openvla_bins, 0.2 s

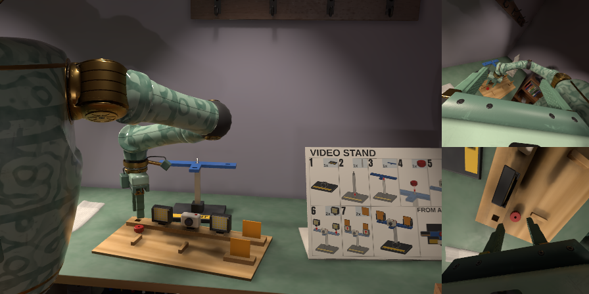R -236 182 1391, 0 96 26, 37 24 -90, 47. L -607 -195 1202, 97 4 22, 23 -13 -97, 110. Camera 626, 1 -96 -27

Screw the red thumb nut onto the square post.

128 132 129 128 128 128 109 128 128 128 128 128 128 255
